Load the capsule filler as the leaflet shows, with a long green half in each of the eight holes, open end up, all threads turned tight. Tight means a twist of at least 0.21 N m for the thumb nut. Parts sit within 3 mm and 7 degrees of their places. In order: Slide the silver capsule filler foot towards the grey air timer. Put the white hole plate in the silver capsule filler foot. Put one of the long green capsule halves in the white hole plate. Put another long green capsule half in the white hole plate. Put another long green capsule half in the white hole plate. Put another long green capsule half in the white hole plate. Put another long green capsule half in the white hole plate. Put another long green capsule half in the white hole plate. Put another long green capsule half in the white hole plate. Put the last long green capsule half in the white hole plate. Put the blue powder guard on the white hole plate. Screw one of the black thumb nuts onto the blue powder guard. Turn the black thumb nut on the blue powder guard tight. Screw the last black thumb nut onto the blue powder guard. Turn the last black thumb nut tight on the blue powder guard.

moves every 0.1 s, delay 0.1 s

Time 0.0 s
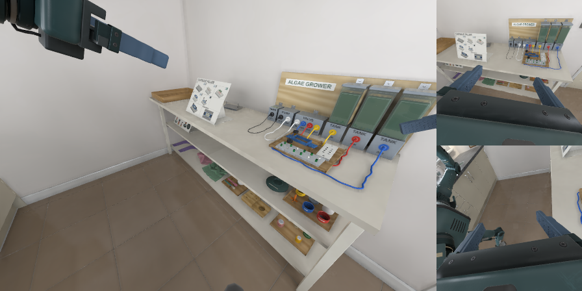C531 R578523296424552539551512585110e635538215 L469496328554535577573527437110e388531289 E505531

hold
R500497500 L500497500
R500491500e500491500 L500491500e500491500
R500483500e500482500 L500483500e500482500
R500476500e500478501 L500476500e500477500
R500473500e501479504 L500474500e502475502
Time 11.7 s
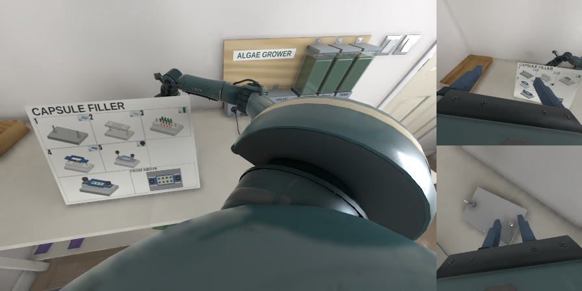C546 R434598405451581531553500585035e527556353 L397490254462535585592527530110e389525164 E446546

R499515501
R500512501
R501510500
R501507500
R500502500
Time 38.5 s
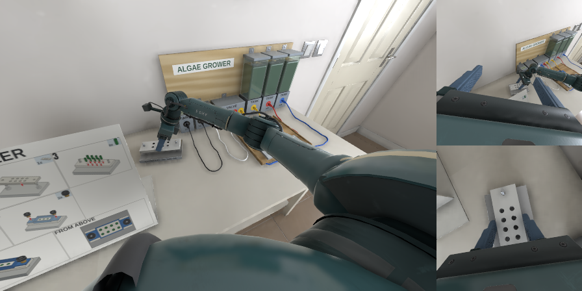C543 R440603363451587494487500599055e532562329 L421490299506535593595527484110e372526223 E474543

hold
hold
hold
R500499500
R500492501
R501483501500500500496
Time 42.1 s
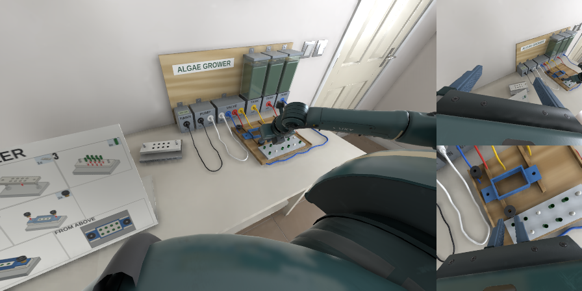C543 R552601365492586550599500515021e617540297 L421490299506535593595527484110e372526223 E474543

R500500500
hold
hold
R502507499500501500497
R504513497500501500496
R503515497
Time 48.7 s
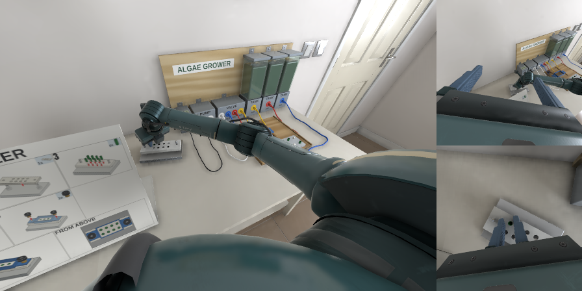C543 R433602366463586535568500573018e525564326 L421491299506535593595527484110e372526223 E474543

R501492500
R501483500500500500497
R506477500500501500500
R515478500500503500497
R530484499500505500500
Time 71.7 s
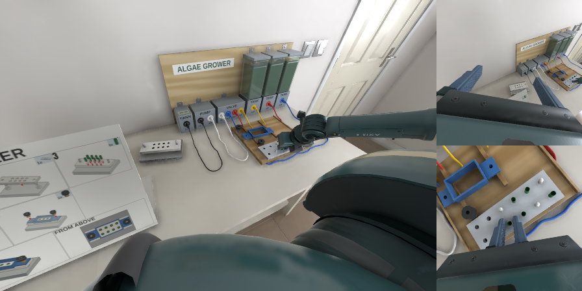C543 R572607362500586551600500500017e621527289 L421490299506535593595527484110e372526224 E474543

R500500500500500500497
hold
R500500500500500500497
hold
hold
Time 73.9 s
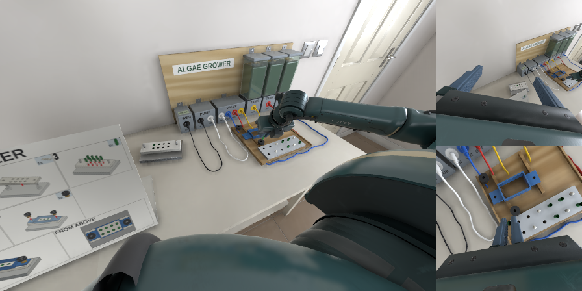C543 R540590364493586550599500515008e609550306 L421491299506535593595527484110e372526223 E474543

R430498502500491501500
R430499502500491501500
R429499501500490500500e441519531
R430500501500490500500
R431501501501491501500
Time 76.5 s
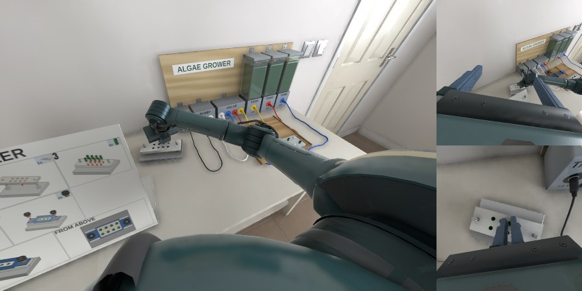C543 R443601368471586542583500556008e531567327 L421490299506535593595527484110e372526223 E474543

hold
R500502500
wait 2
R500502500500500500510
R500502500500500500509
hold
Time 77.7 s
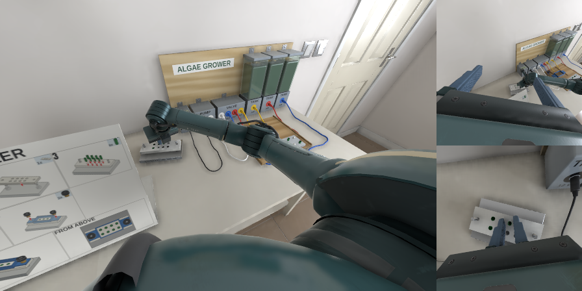C543 R443599367471586542583500556018e531566327 L421490299506535593595527484110e372526223 E474543

R520479502500502500497
R535489503500505500496
R549496504500507500500
R559498505500508500500
R564498505500509500500
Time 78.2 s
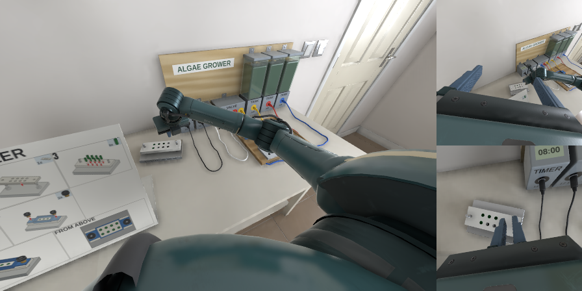C543 R461591368474586544587500550014e549566330 L421490299506535593595527484110e372526223 E474543

R566499505500509500500
R566500505500509500505
R566500505500509499500
R566501504500509499503
R565501504500509500500
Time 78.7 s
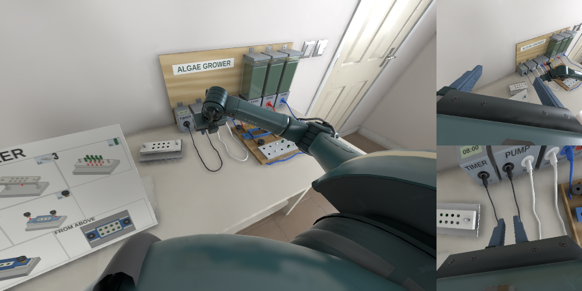C543 R497591370482586549594500535021e580565324 L421490299506535593595527484110e372526223 E474543

R565502505500509500500
R565503505500509499500
R565504504500509499500
R566504504500509500500
R565504504500509500500
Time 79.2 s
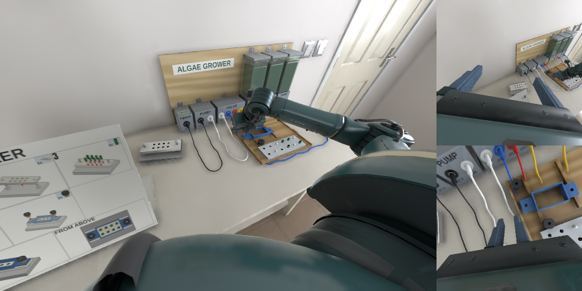C543 R533592372490585551598500518021e607553309 L421490299506535593595527484110e372526223 E474543

R565505504501509500500
R563506504501508500500
R559506504500508499500
R551506503500507499500
R538509502500505500500
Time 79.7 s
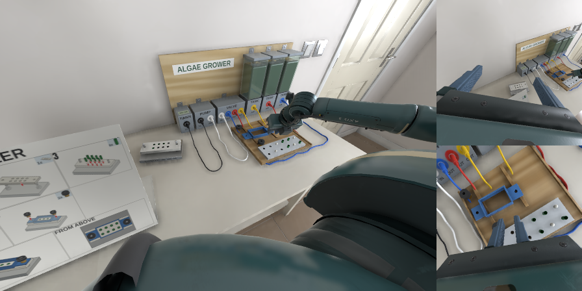C543 R567595374499585553600500502021e620532292 L421490299506535593595527484110e372526223 E474543

R524512501500503500500
R511515500
R504512500
R500507500
hold
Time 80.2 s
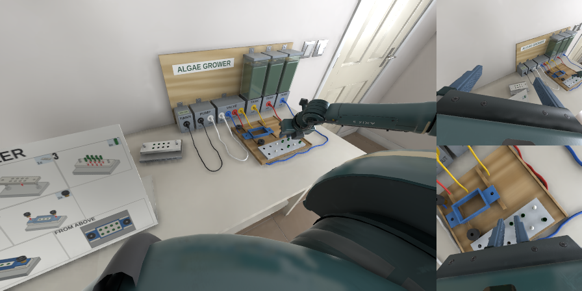C543 R576601374501585553600500499021e620530291 L421490299506535593595527484110e372526223 E474543

R500500500
hold
hold
R500506500499500500497
R501512500499500500496
R501514500
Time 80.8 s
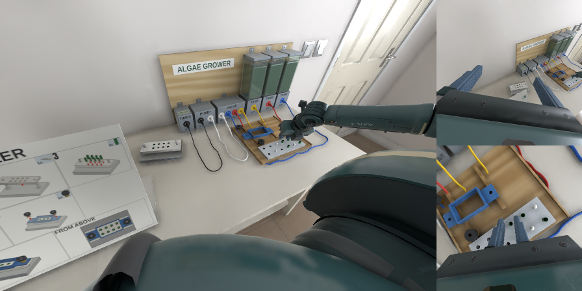C543 R576604374501585552600500499017e620531292 L421490299506535593595527484110e372526223 E474543

R500511499
R499506499
R500502500
hold
R500500500500500500497
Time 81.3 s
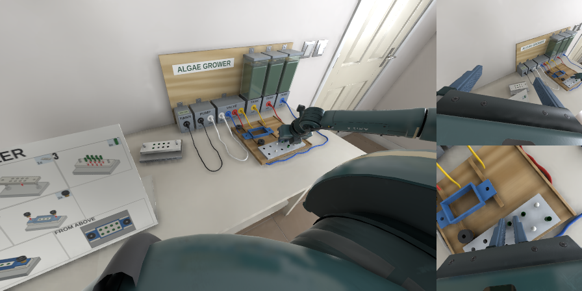C543 R576607374501585552600500499017e620532292 L421490299506535593595527484110e372526223 E474543

R500500500500500500496
hold
R500500500500500500497
hold
R500500500500500500497
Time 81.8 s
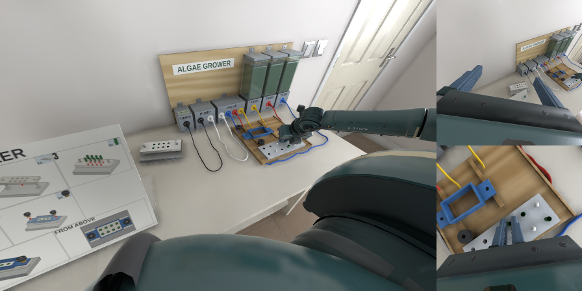C543 R576607374501585552600500499010e620532292 L421490299506535593595527484110e372526223 E474543

hold
hold
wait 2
R500492500
R500483500
R500476500
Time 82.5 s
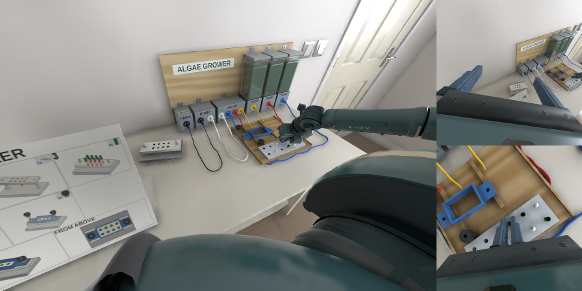C543 R576603374501585552600500499008e620531291 L421490299506535593595527484110e372526223 E474543

R498475500
R493476500
R486479499500499500500
R472486498500496500500
R457492497500493500500
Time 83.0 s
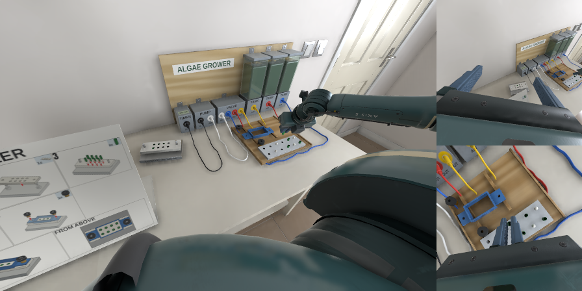C543 R569592374499585552600500501008e620531292 L421490299506535593595527484110e372526224 E474543

R445495495500492500500
R437496494500491500500
R434497494501490500500e472543534
R433497494501490501500
R434497493500491501500
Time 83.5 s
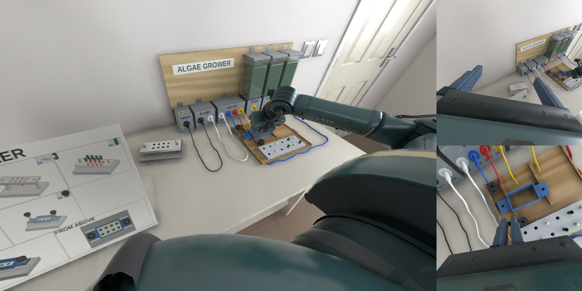C543 R535590371490585552598500519008e607553308 L421490299506535593595527484110e372526223 E474543

R434499493500491500500
R434499494500490500500
R433500493500490500500
R433500492500490501500
R433501492500490501500
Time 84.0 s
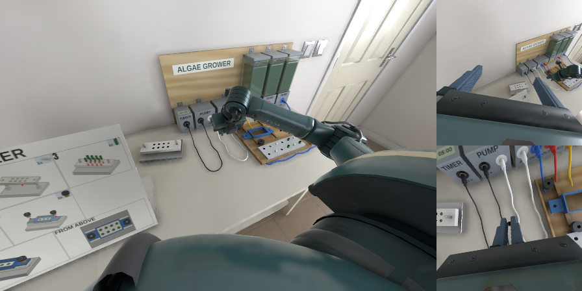C543 R499589367481585549593500536008e579566324 L421490299506535593595527484110e372526223 E474543

R434502493500490500500
R434502492500490500500
R433502492501490501500
R434503493501490501500
R436504493500491501500
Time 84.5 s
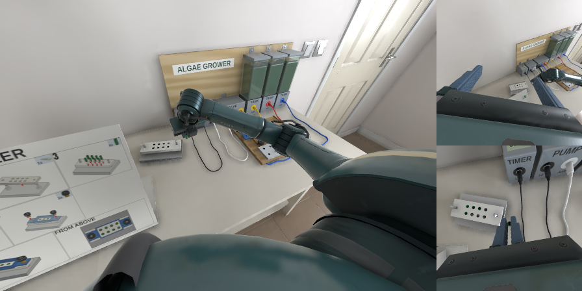C543 R462591364472585545585499553008e548568329 L421490299506535593595527484110e372526223 E474543

R440505493500491501500
R450506494500492501500
R463507496500494501500
R480511498
R492514500
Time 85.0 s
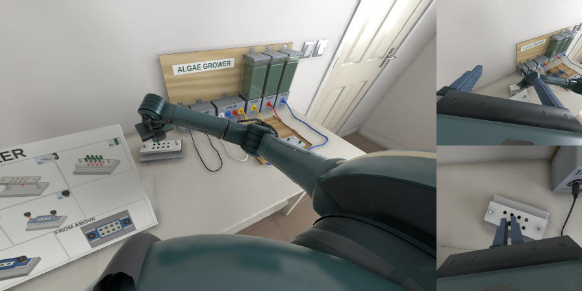C543 R439594361467585541578500563008e529566327 L421490299506535593595527484110e372526223 E474543

R499510500
R500504500
hold
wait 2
R501504500500499499500
R502507500
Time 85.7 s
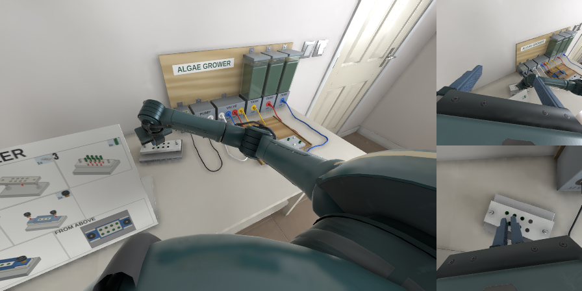C543 R438597361466585541578500563008e529568326 L421490299506535593595527484110e372526223 E474543

R501508500
R500508500
R500508500
R500507500
R500504500
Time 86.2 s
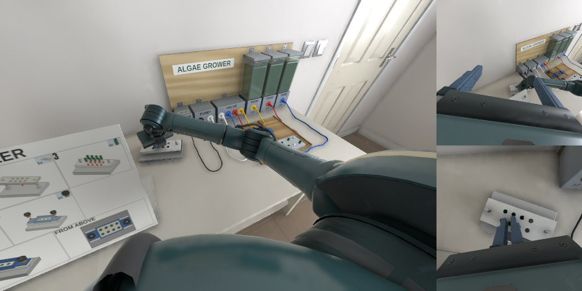C543 R439602361467585541577500564008e529570325 L421490299506535593595527484110e372526223 E474543

hold
hold
R500501500500500500510
hold
hold
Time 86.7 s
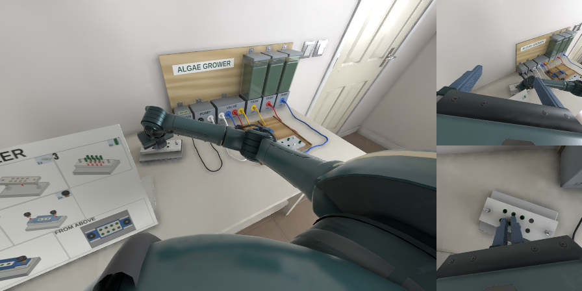C543 R438602361467585541577500564017e529570325 L421490299506535593595527484110e372526223 E474543

hold
R501496500
R501488501
R503479501
R510475501500501500500
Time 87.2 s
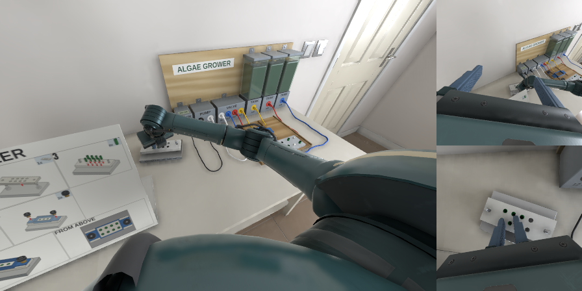C543 R439599361467585541577500564018e529568326 L421491299506535593595527484110e372526223 E474543

R523480501500504500497
R540489503499507500500
R554496504499508500497
R563498504500509500500
R567499503500510500500
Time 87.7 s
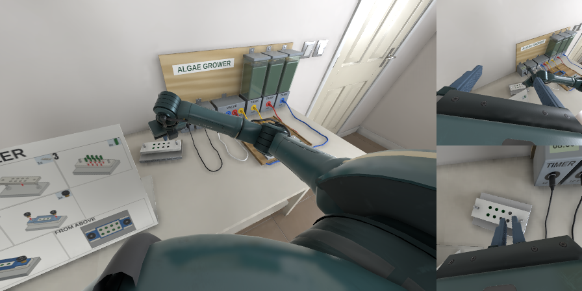C543 R459591362471585544583500555012e549568329 L421490299506535593595527484110e372526223 E474543

R569500503499511499500
R568500504499511499506
R569500504500511500500
R569501503500511500506
R568502503499510499500
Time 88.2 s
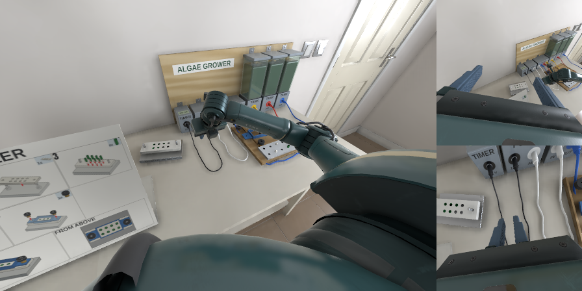C543 R496591363480585549593500537021e581567323 L421490299506535593595527484110e372526223 E474543

R568503504499510499500
R568503504500510500500
R569503503500511500500
R568504503500511499500
R567505503500510499500
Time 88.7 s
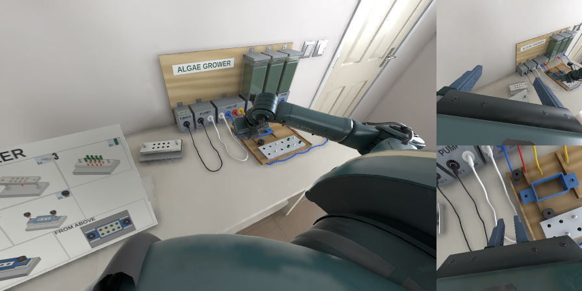C543 R534592365490585552598500518021e610551305 L421490299506535593595527484110e372526223 E474543

R568505503499510500500
R566505503499510500500
R564505503500510499500
R556506502500508499500e507465475
R543508501500507500500
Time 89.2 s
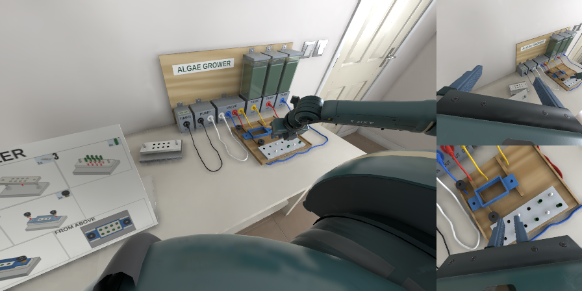C543 R569595366500585552600500500021e621524287 L421490299506535593595527484110e372526223 E474543

R527512501500504500500
R513516500
R504513500
R500506500
hold
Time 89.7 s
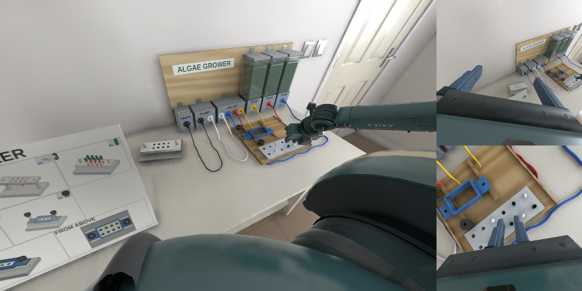C543 R579601366502585552600500495021e621523286 L421491299506535593595527484110e372526223 E474543

hold
hold
hold
R501507500
R501513499499501500497
R501514499
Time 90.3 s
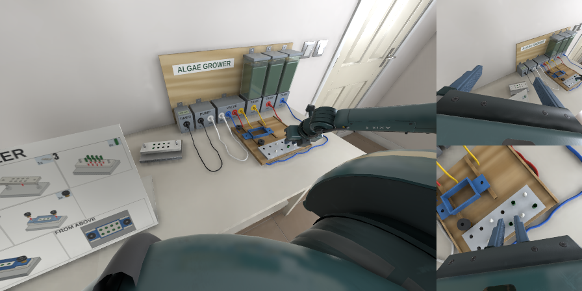C543 R579604366503586551600500495018e621524287 L421491299506535593595527484110e372526223 E474543

R501511500500500500500
R500506500
hold
hold
R500500500500500500497
R500500500500500500496
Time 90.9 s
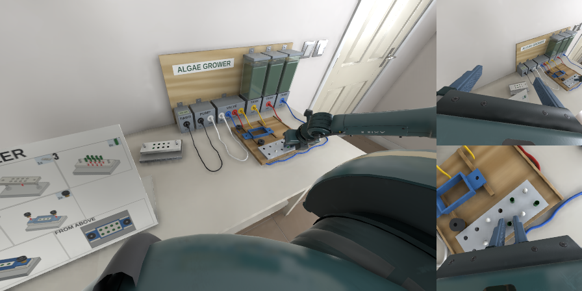C543 R580607366503586551600500495018e621525288 L421491299506535593595527484110e372526223 E474543

hold
R500500500500500500497
hold
R500500500500500500497
hold
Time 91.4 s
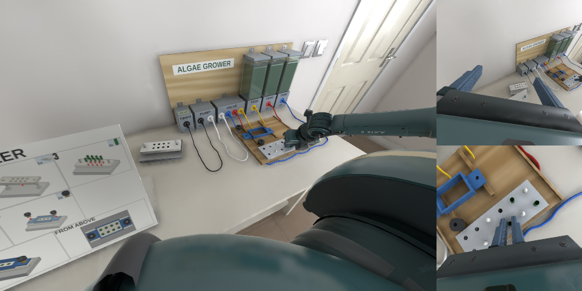C543 R580607366503586551600500495009e621525288 L421491299506535593595527484110e372526223 E474543

hold
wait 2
R500492500500500500496
R500484500
R500478500
R499475501500500500509
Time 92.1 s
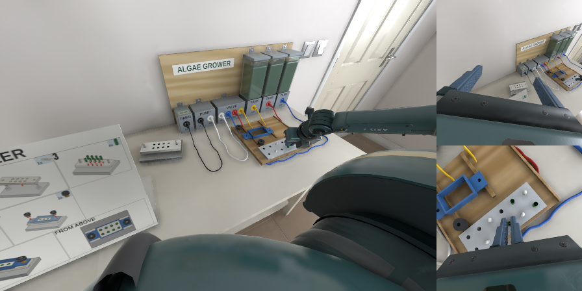C543 R580603366503586551600500495008e621522286 L421491299506535593595527484110e372526223 E474543

R495476501
R488479500500499500500
R475485500500497500500
R462491501500494500500
R449495502500492500509
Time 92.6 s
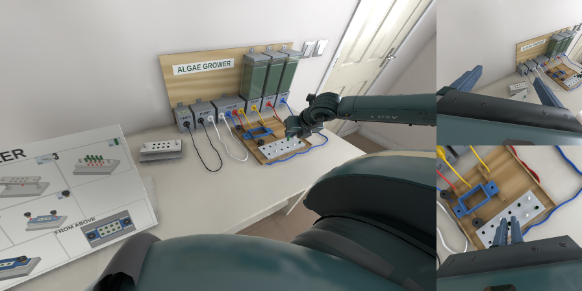C543 R571592366501586551600500498008e621525288 L421491299506535593595527484110e372526223 E474543

R440496501501492500500
R436497501501492500500
R436497501500491501500
R435497501500491501500
R434498501500491500500
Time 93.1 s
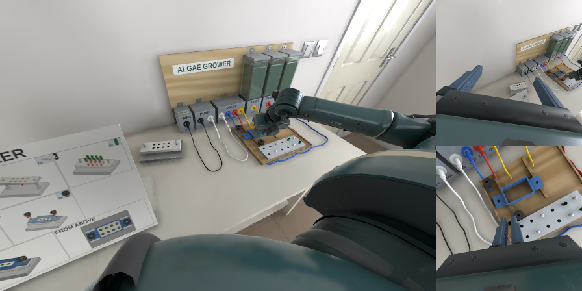C543 R538590367492586551599500515009e607555308 L421491299506535593595527484110e372526223 E474543

R435499500500491500500e448532534
R435500500500491500500e448522530
R435500500501491500500
R434501500500491501500
R434502500500490501500
